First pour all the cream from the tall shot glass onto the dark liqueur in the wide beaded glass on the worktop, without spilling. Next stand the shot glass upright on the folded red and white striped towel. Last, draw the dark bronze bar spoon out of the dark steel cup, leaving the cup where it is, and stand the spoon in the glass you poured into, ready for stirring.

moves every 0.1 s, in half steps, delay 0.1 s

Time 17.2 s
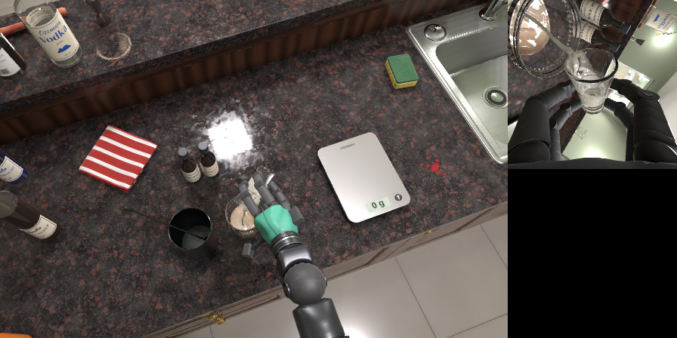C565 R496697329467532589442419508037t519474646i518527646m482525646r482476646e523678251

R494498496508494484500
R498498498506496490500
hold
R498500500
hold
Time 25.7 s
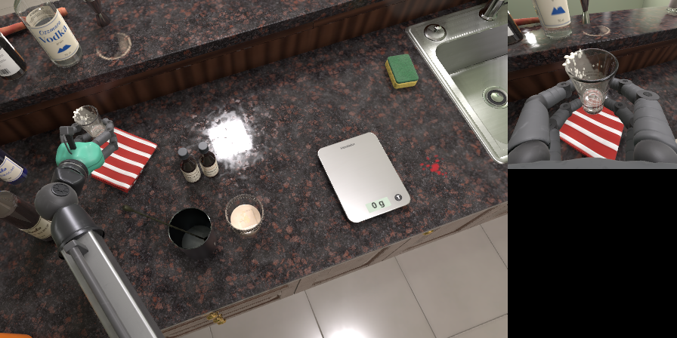C565 R400700367497545589600500504037t519474646i518527647m482524646r482476647e417674292

R500548500i501480494m501480493r501518494e500544500
R500548500i501480494m501480493r501518494e500544500
R500548498i501480494m501480493r501518494e500544500
R500550498i501480494m501480493r501518494e500544500
R500550500i501480494m501480493r501518494e500544502
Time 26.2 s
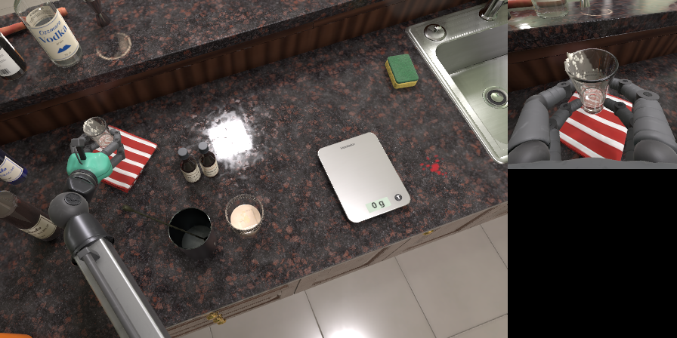C565 R400713367497544590600500504037t519474646i518527647m482524646r482476647e417687292

R500548500i501480494m501480493r501518494e500544502
R500542500i501480494m501480493r501518494e500544498
R500532500i501480494m501480493r501518494e500538496
R500516500i501480494m501480493r501518494
Ri501480494m501480493r501518494
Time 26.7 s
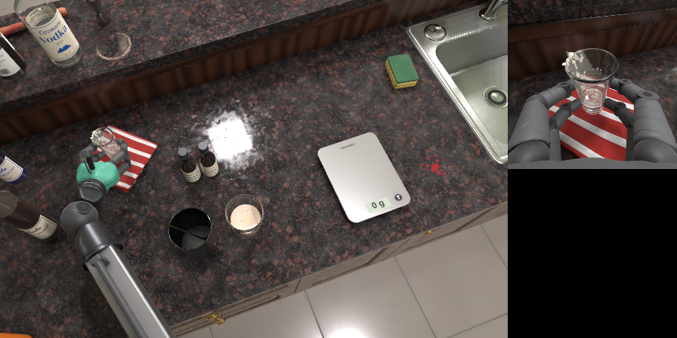C565 R399723367496543590600500504037t519474646i518527647m482524646r482476647e417697292

Ri501480494m501480493r501518494
Ri501480494m501480493r501518494
Ri501480494m501480493r501518494
Ri501480494m501480493r501518494
Rt499511497i501484496m501484495r501514496
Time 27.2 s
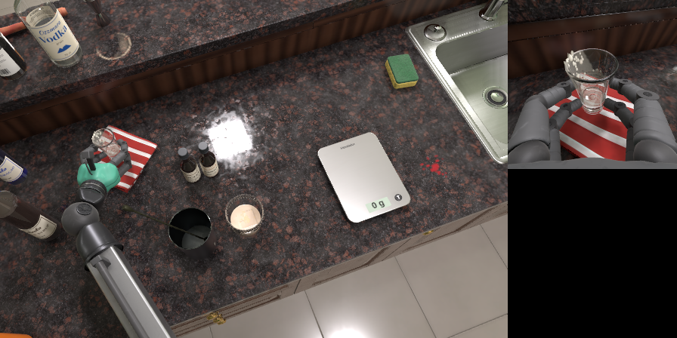C565 R400723367497543590600500504037t519474646i518527647m482524646r482476647e417697292

Rt499496503i501501502m501501502r501497503
Rt500474505i501525505m501526505r501478504
Rt500459502i500543501m500544502r500458502
R500502500t500463498i500538498m500540498r500461498
Rt500479496i500525495m500526495r500473496
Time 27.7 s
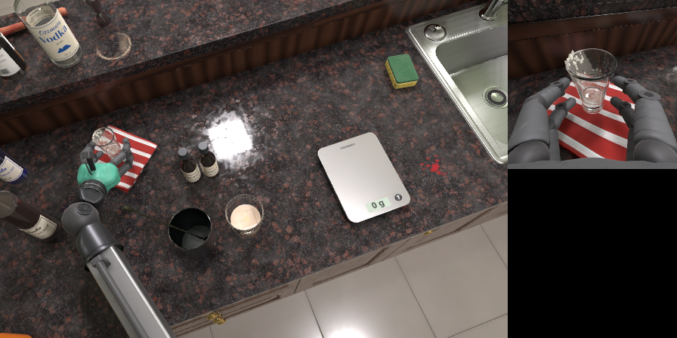C565 R400723367496543590600500504099t518442651i518557651m482555651r482447652e417697292

Rt500490497m500513497r500485496
Rt500494498m500507498r500492498
hold
Rt500498499
R500498500
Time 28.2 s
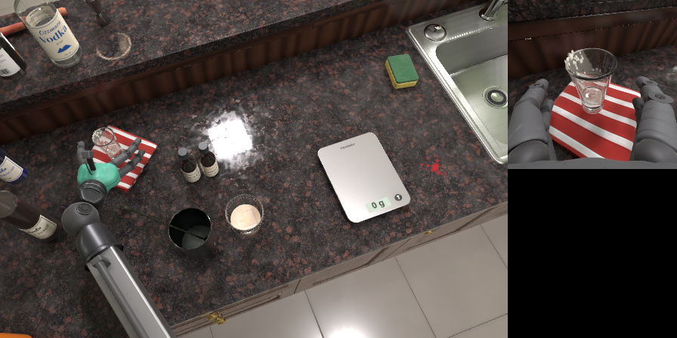C565 R400723367497543590600500504126t518426647i518573647m482574647r482427647e417697292

R500488500t500501500e500488500
R500474500e500474500
R500460500e500462500
R500450500e500458498
R500446500e500456496
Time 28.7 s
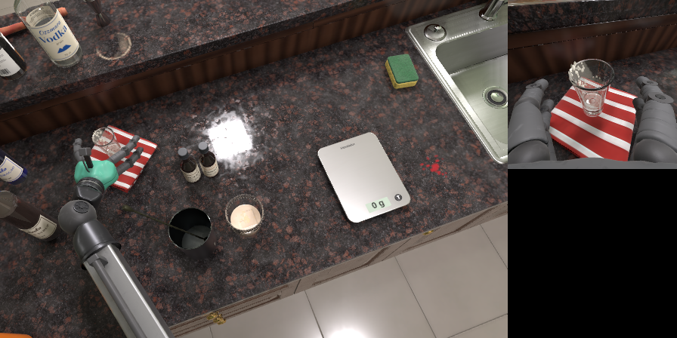C565 R400717367497543590600500504126t518426647i518573647m482574646r482426647e417689291

R500448500498500500500e500456498
R500450500e500456498
R500448500e500456498
R500450500e500456498
R500450500e500456498
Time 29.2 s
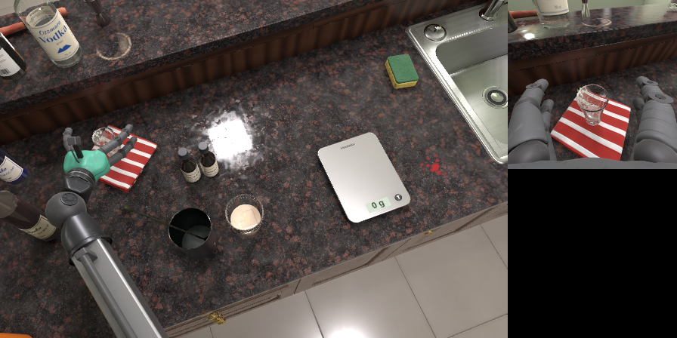C565 R400705367496541591600500504126t518426647i518573647m482574646r482426647e417679291

R502450500e500456498
R502452500e500456498
R500452500e500456500
R500452500e500456500
R500454500e500456500
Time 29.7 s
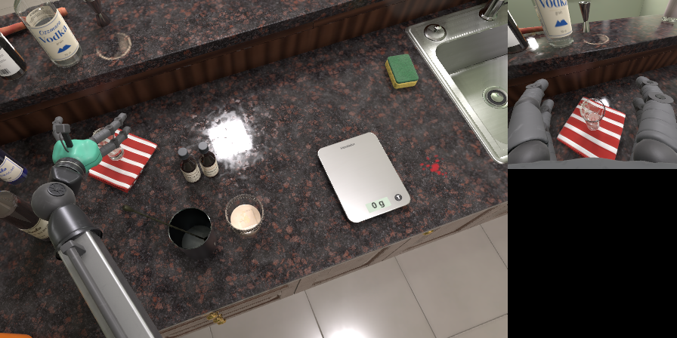C565 R400691367496542591600500504126t518426647i518573647m482574646r482426647e417664291

R500462500e500456502
R500476500e500470502
R500490500e500488500
hold
hold
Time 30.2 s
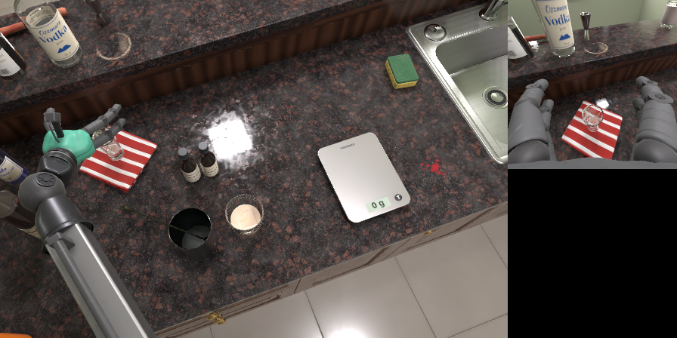C565 R400684367497543590600500504126t518426647i518573647m482574646r482426647e417658292

hold
hold
R512502506500494500500t500509500i500492500m500491500r500508500
R528504511498486502500t500512500i500489500m500487500r500512500
R550508513496476500500t500511500i500489500m500488500
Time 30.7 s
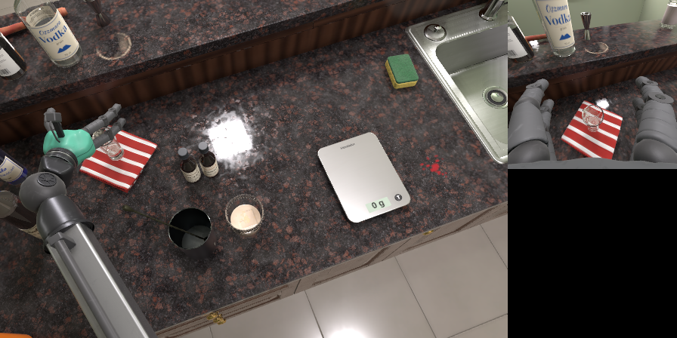C565 R401685368494544590600500507121t518431647i518569647m482569647r482431647e423658293

R564508511496468500500t500508500i500490499m500489500r500510499
R574506502496462498500t500506500i500490500m500488500r500510500
R580504490498462498500t500505500i500489500m500488500r500511500
R581500476502462496500t500505500i500488500m500488500r500511500
R581498462504462496500t500507499i500489497m500488494r500511498
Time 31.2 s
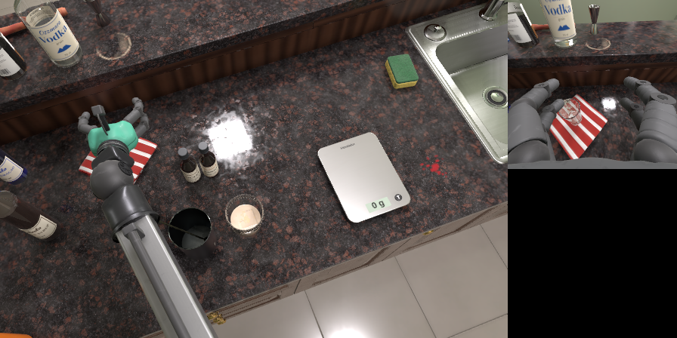C565 R419686367467546582593499537091t518444647i518552647m482550647r482448647e456658295

R583496450504462496500t500508499i500489492m500488490r500511493
R583496444504462498500t500508500i500488486m500487485r500512488
R579494438504462500500t500509497i500489487m500496493r500512486
R575492432506460500500t500509493i500496493m500497494r500504493
R568492428506460502500t500509490i500497497m500498497r500503495
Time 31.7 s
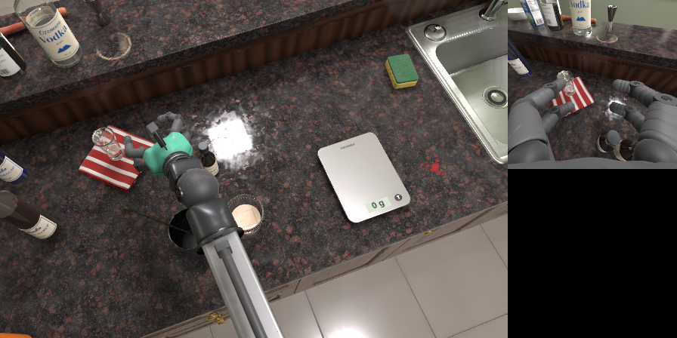C565 R441685352441544568574495567059t518457645i518532633m482533634r482468634e491658287

R562492429502460502500t500510487
R552494431500462504500t500508497i500496498m500497499r500504498
R540494431500462504500t500498501i500500499m500500499r500500499
R526496429498460504500t500500499
R512498432498462502500t500501498i500498499m500497499r500503499
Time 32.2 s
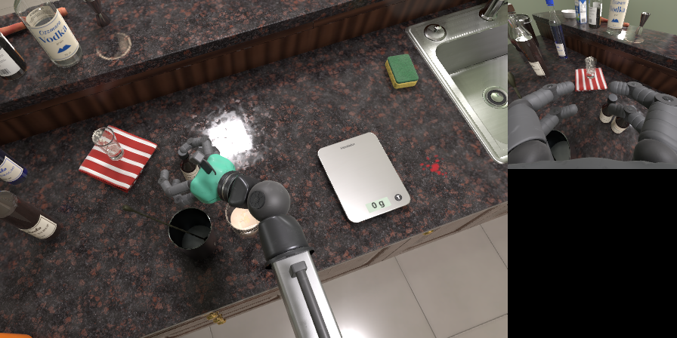C565 R456683332419541543545496589048t518466636i518530630m482530630r482470630e514658282

R497502436496464500500t500506498i500492498m500492498r500508498
R483504440494468500500t500502497i500501501m500501501r500499501
R475504451496474500500i500503501m500503501r500497501
R471504459498480498500
R477502472498486498500
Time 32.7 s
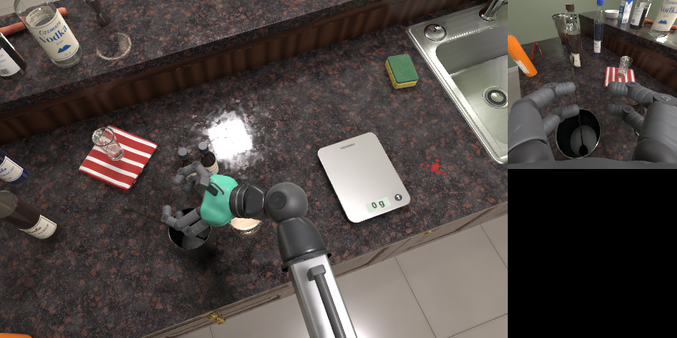C565 R452683315410541517518499598044t518470631i518530631m482530630r482470631e514658281

R486502484498492500500
R492500494498496500500
hold
R500500500
hold
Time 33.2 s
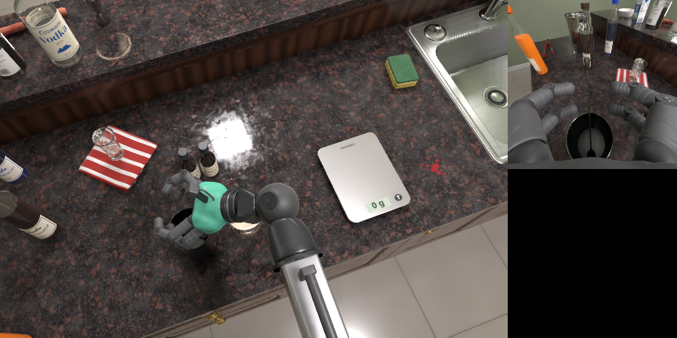C565 R449683312410542511512500599045t518469631i518531631m482531630r482469631e512658281

R498502500t500506500i500496500m500496500r500504500
R490508498500500496500t500507500i500495500m500495500r500505500
R482514496500500492500i500495500m500495500r500505500
R470520497500500490500i500495500m500495500r500505500
R462524497498500486500t500501500i500495500m500495500r500505500
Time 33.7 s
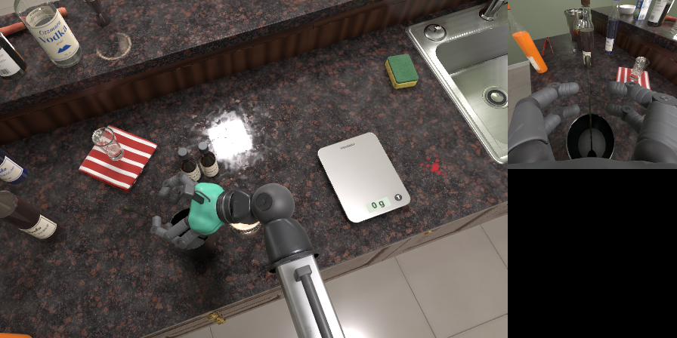C565 R447686311412545511512499599034t518476631i518526631m482526630r482474631e507658281

R460526499498500486500t500501500i500495500m500495500r500505500
R462522503500500488500t500502500i500495500m500495500r500505500
R472514505500500492500t500503500i500495500m500495500r500505500
R484508502500500496500t500503500i500495500m500495500r500505500
R492504500500500498500t500504500i500495500m500495500r500505500
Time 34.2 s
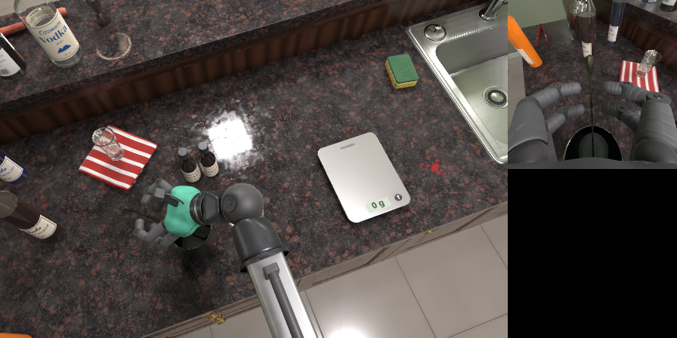C565 R437691312417554510512499599024t518479631i518519631m482518630r482482631e497658282

Rt500504500i500495500m500495500r500505500
Rt500504500i500495500m500495500r500505500
Rt500504500i500495500m500495500r500505500
Rt500504500i500495500m500495500r500505500
Rt500504500i500495500m500495500r500505500
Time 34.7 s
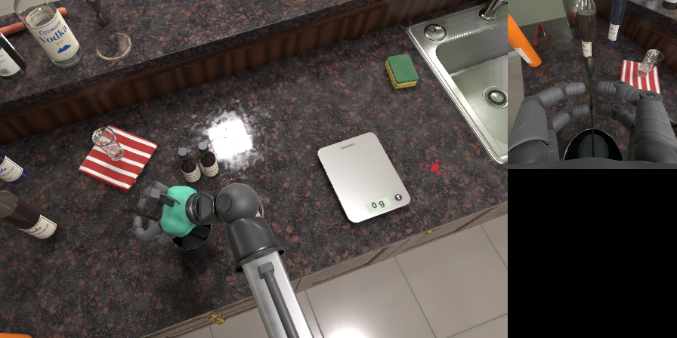C565 R437691311417555510512499599011t518485631i518511631m482511630r482489631e497658282

Rt500505500i500495500m500495500r500505500
Rt500505500i500495500m500495500r500505500
Rt500505500i500500499m500501500r500500499
Rt500505499i500501499m500501499r500500499
Rt500501499i500497498m500497498r500504498
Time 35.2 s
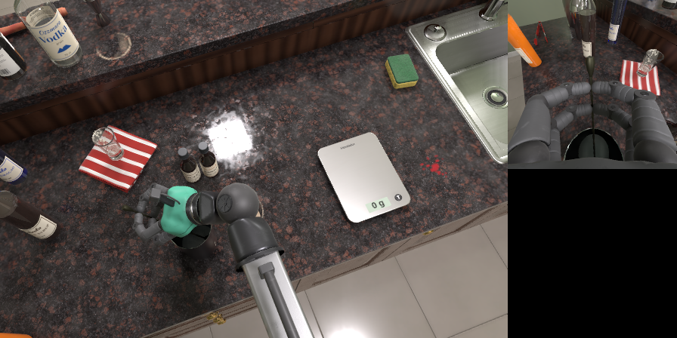C565 R437691311417555510512499599000t518492631i518508631m482508631r482491631e497658282

Rt500501498i500492497m500492496r500507497
Rt500502497i500489495m500489495r500509495
Ri500492496m500492497r500508496
Rt500504497m500492496
R500500500m500493496
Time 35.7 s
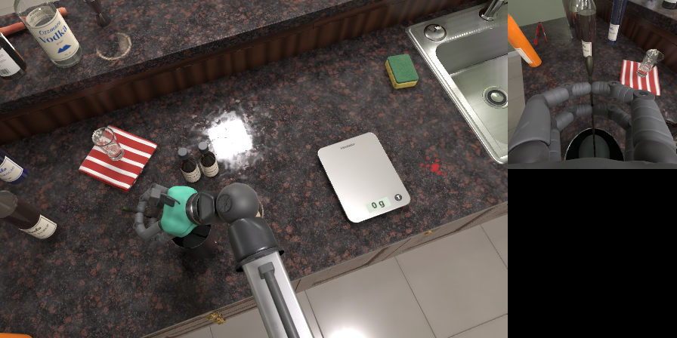C565 R437691311417555510512499599000t518491630i518506631m482506630r482492631e497658282

R504494500500500504500r500509495
R508486498500500508500
R518470498502500516500
R526456497503500524500
R532446495503500530500
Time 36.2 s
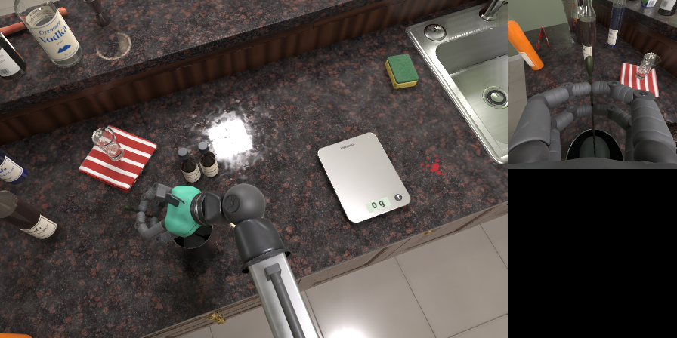C565 R440687311413547511512499599000t518492630i518506631m482506630r482492631e503658281

R534438495505500532500
R538432495505500534500
R542430495505500536500
R546428495505500536500
R550428495505500536500
